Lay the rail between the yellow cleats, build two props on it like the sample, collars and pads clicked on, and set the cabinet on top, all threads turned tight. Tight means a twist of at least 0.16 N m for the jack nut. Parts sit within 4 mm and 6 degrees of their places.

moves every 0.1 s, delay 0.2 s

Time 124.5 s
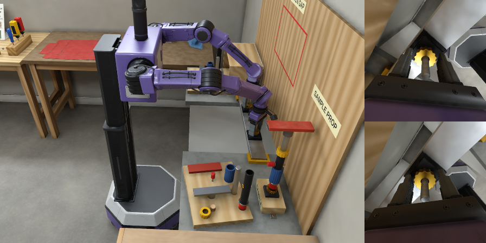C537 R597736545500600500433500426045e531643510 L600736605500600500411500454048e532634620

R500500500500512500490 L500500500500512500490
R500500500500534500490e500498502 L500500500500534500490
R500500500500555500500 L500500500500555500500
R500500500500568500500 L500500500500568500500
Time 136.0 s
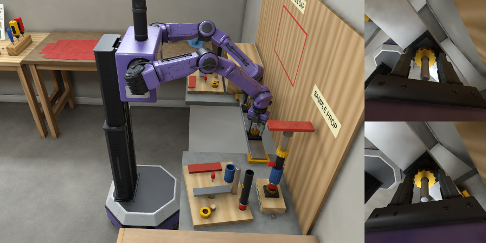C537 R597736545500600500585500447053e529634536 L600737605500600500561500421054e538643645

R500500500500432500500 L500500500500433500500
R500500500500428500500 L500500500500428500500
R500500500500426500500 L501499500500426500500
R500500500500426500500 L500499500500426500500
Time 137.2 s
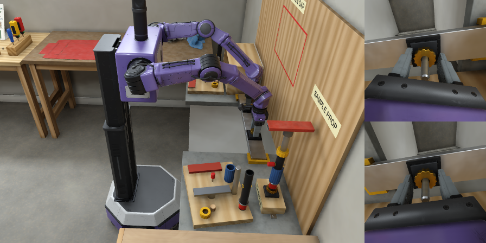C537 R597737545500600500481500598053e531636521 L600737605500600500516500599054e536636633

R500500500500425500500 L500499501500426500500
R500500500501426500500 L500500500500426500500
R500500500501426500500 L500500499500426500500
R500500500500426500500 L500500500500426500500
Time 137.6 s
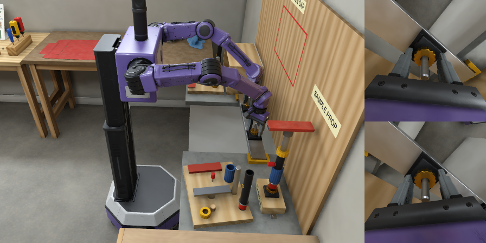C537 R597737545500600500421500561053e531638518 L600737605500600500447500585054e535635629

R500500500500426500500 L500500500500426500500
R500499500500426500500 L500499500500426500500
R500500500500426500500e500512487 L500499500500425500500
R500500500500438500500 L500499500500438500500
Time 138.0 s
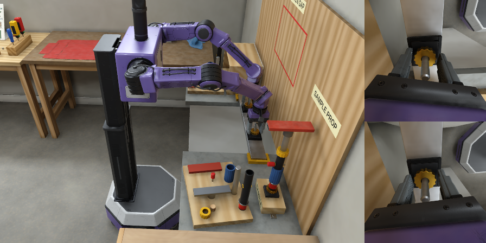C537 R597737545500600500404500473053e531641513 L600737605500600500400500508054e533634622

R500500500500460499500 L500500500500460500500
hold
R500500501500493500500
R500499501500498500460 L500500500500498500460
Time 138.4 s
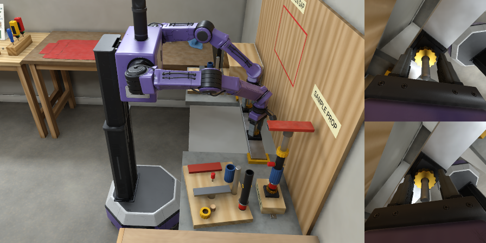C537 R597737545500600500430500428053e531644510 L600737605500600500410500457054e533635620

R500500500500500500460 L500500500500500500460
R500500500500500500460 L500500500500500500460
R500500500500500500490 L500500500500500500490
R500500500500512500490 L500500500500512500490
R500500500500534500490 L500500500500534500490e502499509
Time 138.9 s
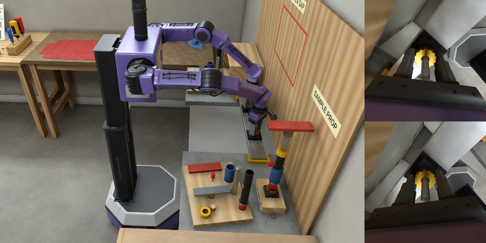C537 R597737545500600500433500426042e531644510 L600737605500600500411500454043e532635619

R500500500500555500500 L500500500500555500500
R500500500500568500500 L500500500500568500500
R500500500500573500500 L500500500500572500500
R500500500500574500500 L500500500500574500500
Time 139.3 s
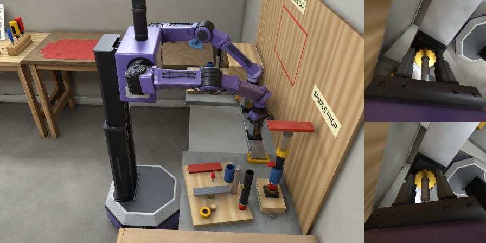C537 R597737545500600500415500448042e531643511 L600737605500600500402500481043e533635621

R500500500500574500500e500492511 L500500500500574500500
R500500499500574500500 L500500500500574500500
R500500499500574500500 L500500500500574500500
R500500499499574500500 L500500500499574500500
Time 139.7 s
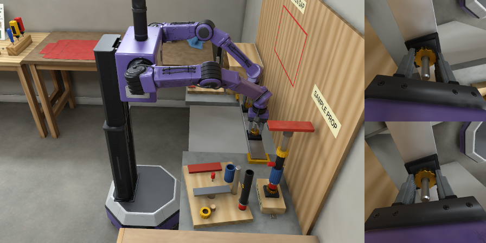C537 R597737545500600500407500536042e531639516 L600737605500600501425499566043e535635627

R499500499499575500500 L500500500499575500500
R499500500500575500500 L500500500500575500500e504505518
R499500500500575500500 L500500500500574500500
R500500500500574500500 L500500501500574500500
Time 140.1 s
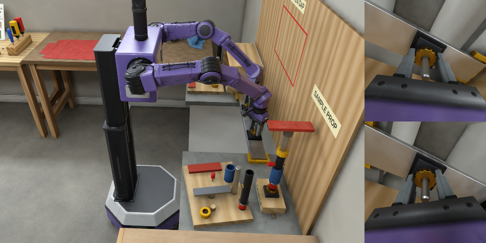C537 R597737545500600500453500588042e531637520 L600737605500600500487500599043e535635630

R500500500500574501500 L500500501500574501500
R500500500500574501500 L500500501500574501500
R500500500500574500500e498498514 L500500501500574500500
R500500500499574500500 L500500501500574500500
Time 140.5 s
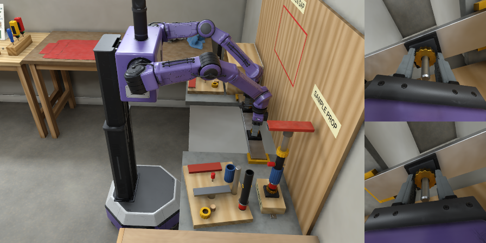C537 R597737545500600500534500594042e530635525 L600737605500600500564500577043e536637636

R500500499499574500500 L500500501500575500500
R500500499499574500500 L500500500500575500500
R500500499500574500500 L500500500500574500500e502512514
R500500500500575500500 L500500500500574500500
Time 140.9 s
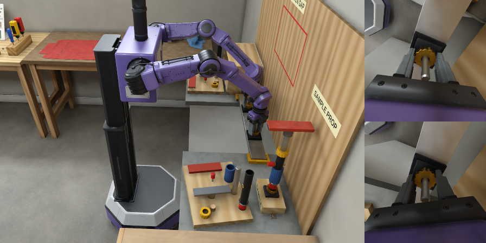C537 R597737545500600500595500530042e530634531 L600737605500600500600500495043e537640641

R500499500500562500500 L500500500500562500500
R500499500499540500500 L500500501500540500500
hold
R500499500500507500500
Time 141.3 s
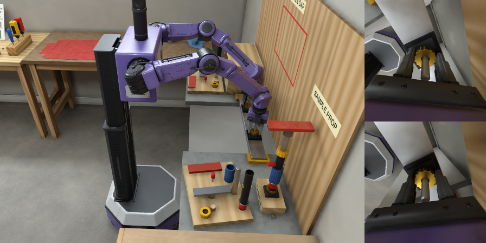C537 R597737545500600500589500455042e529634536 L600737605500600500568500427043e538643645

hold
hold
R500499499500500500511 L500500500501500500510
hold
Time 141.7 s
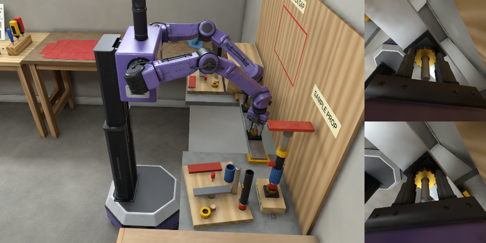C537 R597737545500600500584500446042e529634536 L600737605500600500561500420043e538644645

hold
hold
R499500500500496500500 L500500500500496500500
R499500500500477500500 L500500500500477500500
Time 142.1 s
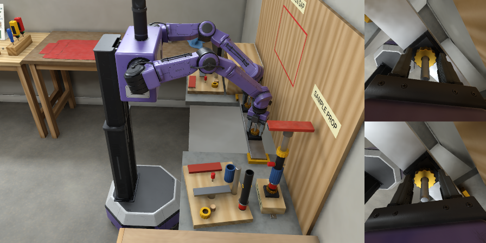C537 R597737545500600500584500446053e529634536 L600737605500600500560500420053e538644645

R500500501500455500500 L500499500500455500500
R500500501500438500500 L500499500500437500500
R500500500500430500500 L500499500500429500500e499491490
R500500499500427500500 L499500500500427500500
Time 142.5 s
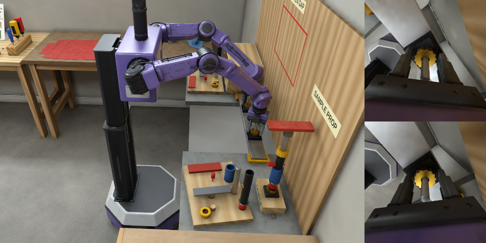C537 R597737545500600500593500464053e529634535 L600737605500600500575501434053e538643644

R500500500500426500500 L499500500500426500500
R500500500500425500500 L500499500500426500500
R500500500500425500500e503503481 L500500500500426500500
R500500500500426500500 L500499500500426500500
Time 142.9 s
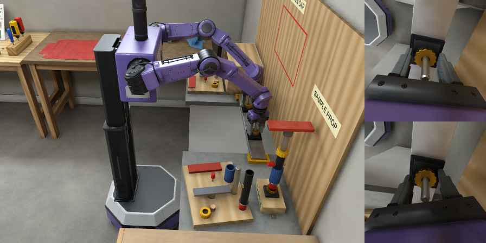C537 R597737545500600500587500550053e530634529 L600737605500600500599500517053e537639639

R500500500500426500500 L500500500501426500500e498495487
R500500500500426500500 L500499500501425500500
R500500500500426500500 L500500500500425500500
R500499500500426500500 L500500500500426500500
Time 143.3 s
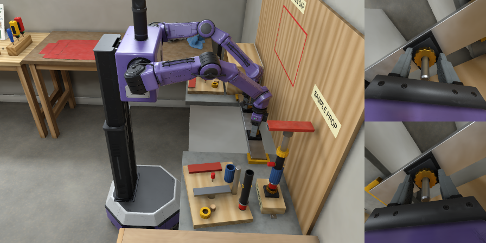C537 R597737545500600500532500595053e531635525 L600737605500600500563500578053e536637636

R500499500500426500500 L500500500500426500500
R500500500500426500500 L500499500500426500500
R499500500500426500500 L500499500500426500500
R500500500500426500500e500509483 L500500500500426500500
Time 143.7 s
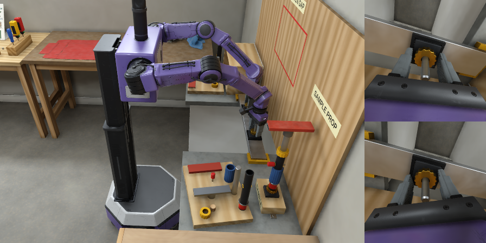C537 R597737545500600500452500588053e531637520 L600737605500600500485500599053e536636631

R500500500500426500500 L500500500500426500500
R500500500500426500500 L500500500500426500500
R500500500500426500500 L500500500501426500500
R500500500500425500500 L500500500501426500500
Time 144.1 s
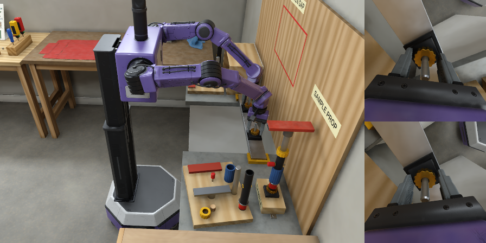C537 R597737545500600500403500524053e531639515 L600737605500600500417500556053e534635626

R500500500500429500500 L500499500500429500500
R500500500500448500500 L500499500500448499500
hold
hold
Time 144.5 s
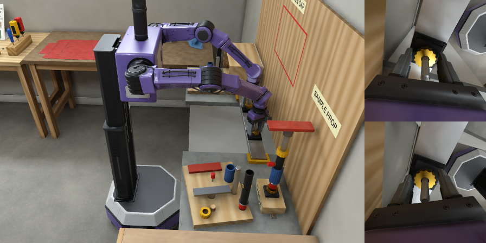C537 R597737545500600500421500438053e531643511 L600737605500600500405500469053e533635620

R500499500500497500460 L500500500500497500460
R500499500500499500460 L500500500500499500460
R500499500500500500460 L500500500500500500460
L500500500500500500490
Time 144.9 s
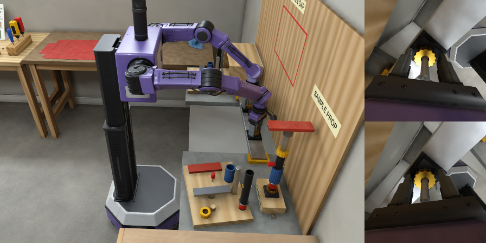C537 R597737545500600500432500426053e531643510 L600737605500600500411500454043e532635619

L500500500500500500490
L500500500500500500490
R500500500500500500490
R500500500500500500490
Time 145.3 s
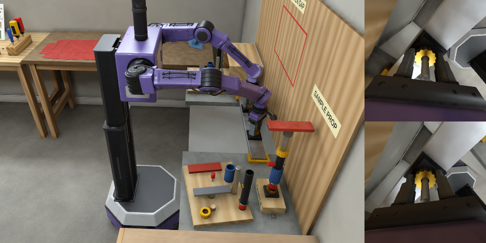C537 R597737545500600500433500426043e531643510 L600737605500600500411500454043e532635620

R500500500500504500490 L500500500500504500500
R500500500500523500500e500500500 L500500500500523500500
R500500500500545500500 L500500500500545500500
R500500500500562500500 L500500500500563500500
R500500500500570500500 L500500500500571500500
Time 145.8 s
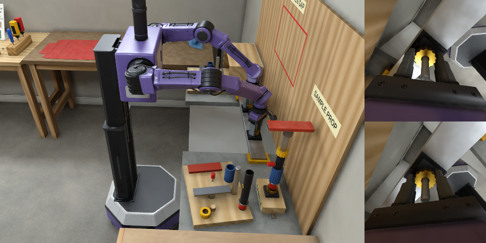C537 R597737545500600500424500435043e531643511 L600737605500600500406500465043e533634621

R500500500500573500500 L500500501500573500500e506501519
R500500500500574500500 L500500501500574500500
R500500500500575500500 L500500501500574500500
R500500500500575500500 L500500500500574500500
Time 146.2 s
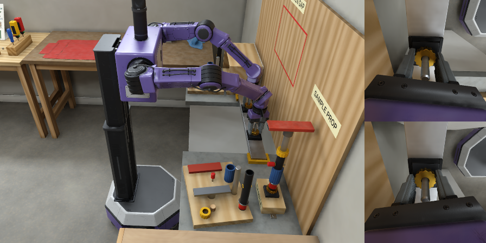C537 R597737545500600500400500495043e531641513 L600737605500600500405500530043e534634624

R500500500499575500500 L500500500500574500500
R500500500499574500500 L500500500500574501500
R500500500499574500500e499494515 L500500500500575501500
R500500500500574500500 L500500500500575501500
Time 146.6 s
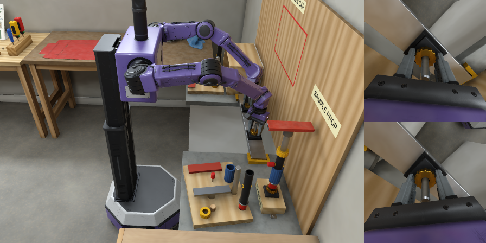C537 R597737545500600500437500577043e531637519 L600737605500600500467500594043e535635631

R500500499500574500500 L500500500500574500500
R500500499500574500500 L500500500500574500500
R500500499499574500500 L500500500500574500500
R500500499499575500500 L500500500500574500500
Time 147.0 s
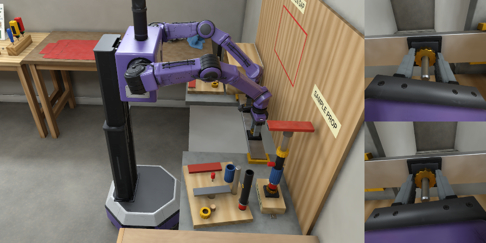C537 R597737545500600500503500600043e531635523 L600737605500600500538500593043e536637634

R500500499500575500500 L500500500500574500500
R500500499500575500500 L500500500500574500500e502510516
R500500499500574500500 L500500500500575500500
R500500500500574500500 L500500500500575500500
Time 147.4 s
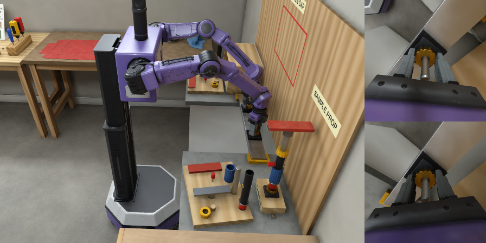C537 R597737545500600500576500565043e530634528 L600737605500600500593500536043e537639638

R500500500500574500500 L500500500500574500500
R500500499500571501500 L500500500500570500500
R500500499500551501500 L500500500500551500500
R500500499499529500500 L500500500500529500500
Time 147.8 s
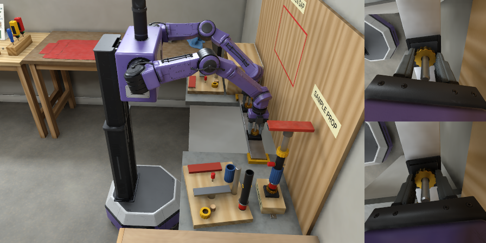C537 R597737545500600500598500479043e529634535 L600737605500600500584500446043e537642644

L500500500500512500500
hold
R500500499500501500500
hold
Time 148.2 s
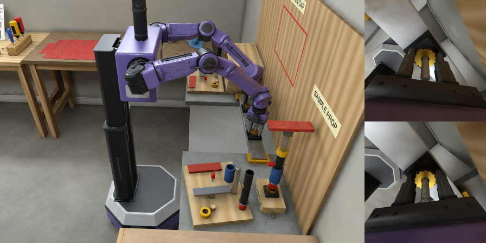C537 R597737545500600500585500447043e529634537 L600737605500600500561500421043e538643645

R500500499500500500510 L500500501500500500510
hold
R500500500
hold
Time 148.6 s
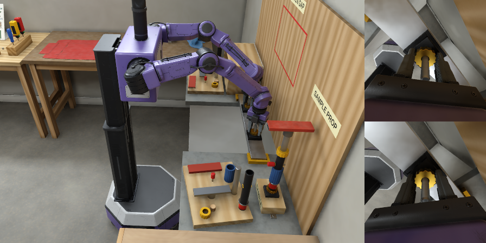C537 R597737545500600500584500446053e529634537 L600737605500600500561500421053e538643645

R500500501500487500500e501500493 L500499500500488500500
R500500501500465500500 L500500499500466500500
R500499500500445500500 L500500499500445500500
R500499499500433501500 L500499499500432500500e499492491
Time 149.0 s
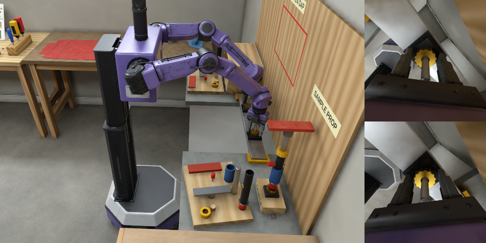C537 R597737545500600500585500448053e529634536 L600737605500600500562500422053e538643645

R500500499500428501500 L500499499500428500500
R499500500500426500500 L500499500500426500500
R500500500500426500500 L500500500500426500500
R500499500501426500500 L500500500500426500500
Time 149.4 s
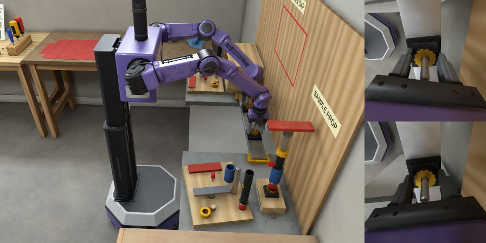C537 R597737545500600500599500511053e530634532 L600737605500600500597500476053e537641642

R500500500500426500500 L499500500500426500500
R500500500500426500500 L500499500500426500500
R499500500500425500500 L499500500500426500500
R500500500500425500500 L500499500500426500500e498495488
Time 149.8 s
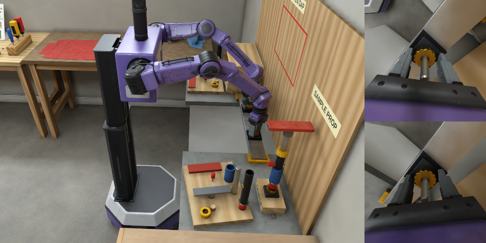C537 R597737545500600500559500580053e530635527 L600737605500600500583500555053e537638637

R500500500500426500500 L500500501500426500500
R500500500500426500500 L500500500500425500500
R500499500500426500500 L500500500500425500500
R500500500500426500500e501509482 L500499500500426500500
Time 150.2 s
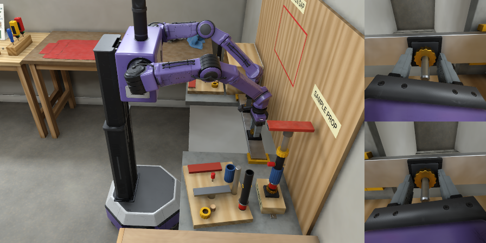C537 R597737545500600500471500596053e531636521 L600737605500600500506500600053e536636632

R499500500500426500500 L500499500500426500500
R500500500500426500500 L500500500500426500500
R500500500500426500500 L500500500500426500500
R500500500500426500500 L500500500500426500500
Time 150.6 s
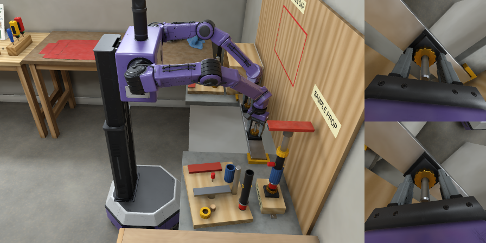C537 R597737545500600500410500544053e531639515 L600737605500600500431500572053e535635627

R500500500500426500500 L500500500500426500500
R500500500500425500500 L500500500501426500500
R500499500500438500500e500511489 L500500500501438500500
R500500500500460500500 L500500500500460500500
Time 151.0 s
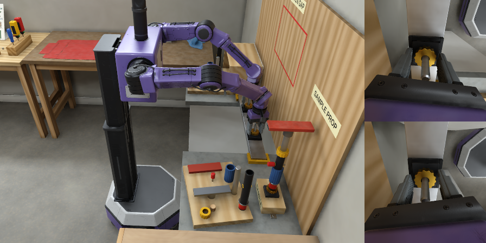C537 R597737545500600500404500473053e531641513 L600737605500600500400500508053e534635623

R500500500500481500500
L500499500
R500500500500498500460 L500499500500498500460
R500500500500500500460 L500499500500500500460
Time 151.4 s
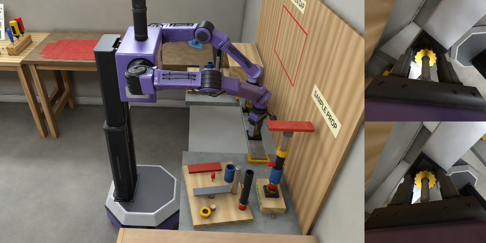C537 R597737545500600500431500427053e531644510 L600737605500600500410500455053e533635620

R500500499500500500460 L500500500500500500460
R500500500500500500490
R500500500500511500490 L500500500500510500500
R500500500500529500490 L500500500500529500500
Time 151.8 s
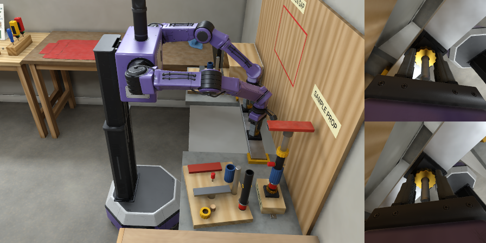C537 R597737545500600500433500426043e531644510 L600737605500600500411500454040e533635620

R500500500500547500500 L500500500500547500500
R500500500500557500500 L500500500500558500500
R500500500500561500500 L500500500500561500500
R500500500500562500500 L500500500500562500500
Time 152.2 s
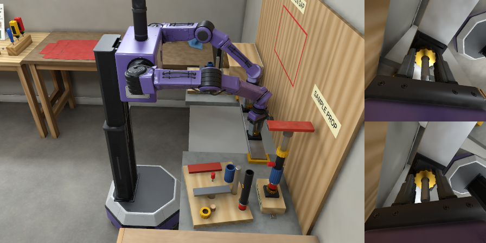C537 R597737545500600500413500451043e531643511 L600737605500600500401500485040e533635621

R500500500500563500500 L500500500500563500500e504500516
R500500499500563500500e500493509 L500500500500563500500
R500500499499563500500 L500500500500563500500
R500500499499563500500 L500500500500563500500
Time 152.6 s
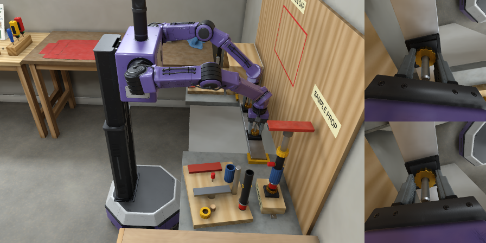C537 R597737545500600500404500527043e531640515 L600737605500600500419500558040e535635626

R500500499499556500500 L500500500500556500500
R500500499500544500500 L500500500500544500500
R500500499500533500500 L500500500500533500500
R500500499500526500500 L500500500500526500500
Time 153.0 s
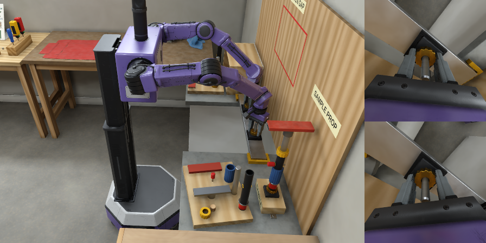C537 R597737545500600500434500575043e531638518 L600737605500600500464500593040e535636629

R500500500500524500500 L500500500500524500500
R500500500499523500500 L500500500500523500500
R500500500499523500500 L500500500500523500500
R500499500500523500500 L500500501500522500500
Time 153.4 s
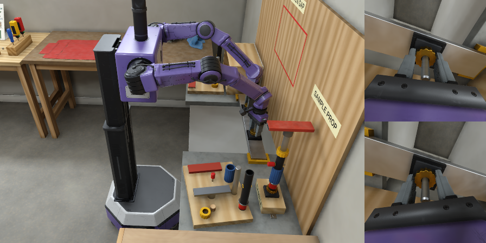C537 R597737545500600500463500593043e531637521 L600737605500600500497500600040e536636632

R500500500500522500500 L500500501500522500500
R500499500500522500500 L500500501500522500500
R499499499500523500500 L500500501500523500500
R499499499500523500500e501499501 L500500501500523500500
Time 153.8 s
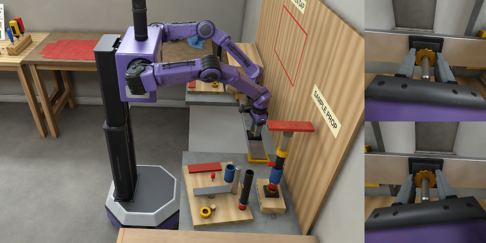C537 R597737545500600500487500599043e531636522 L600737605500600500522500598040e536636633

R500499499500523500500 L500500501500523500500
R500500499499523500500 L500500501500523500500
R500500499500520500490 L500500501500521500500
R500500499500516500490 L500500501500516500500
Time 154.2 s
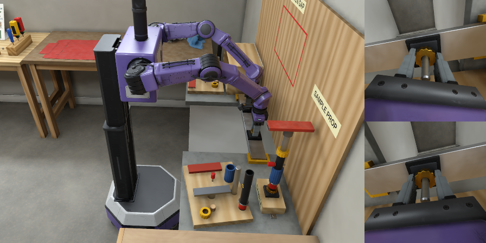C537 R597737545500600500509500600040e531636523 L600737605500600500543500590040e536637634

R500500499500512500490 L500500501500512500500
R500500499500509500500 L500500501500510500500
R500500499499508500500 L500500501500509500500
R500500500500499500500 L500500500500500500500
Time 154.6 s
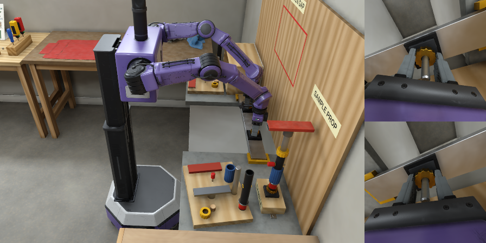C537 R597737545500600501527499596040e531635524 L600737605500600500557500582040e536637635

hold
hold
hold
hold
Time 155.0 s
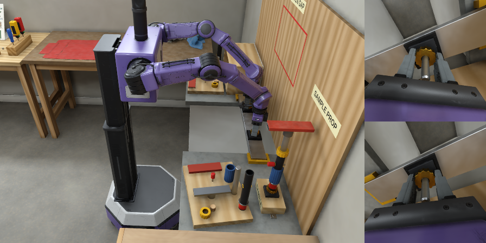C537 R597737545500600500528500596040e531635524 L600737605500600500559500581040e536637635

R500500500500506500500
R500500500500513500500
R500500500500519500500
R500500500500522500500
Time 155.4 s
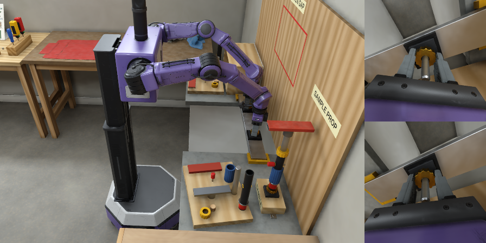C537 R597737545500600500530500595040e531635524 L600737605500600500558500581040e536637635

R500500500500523500500
R500500500500523500500
R500500500500498500500
hold
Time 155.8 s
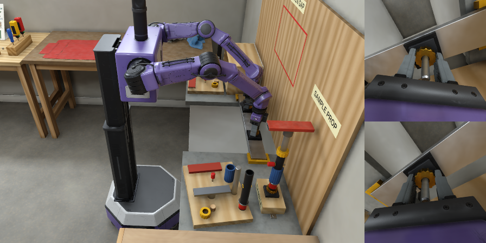C537 R597737545500600500548500588041e530635526 L600737605500600500558500582040e536637635

hold
hold
hold
L499500499
